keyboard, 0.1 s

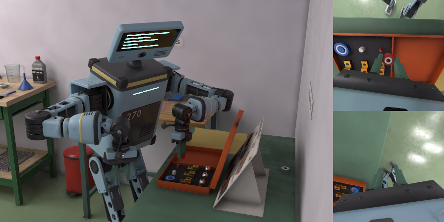R -170 733 1378, 0 100 0, -98 0 -22, 31. L 70 778 1697, 0 100 1, 49 -1 87, 31. Base. Camera 1739, 0 32 95, 100 0 0

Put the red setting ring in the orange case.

L> a4 f7 s5 e1 x8
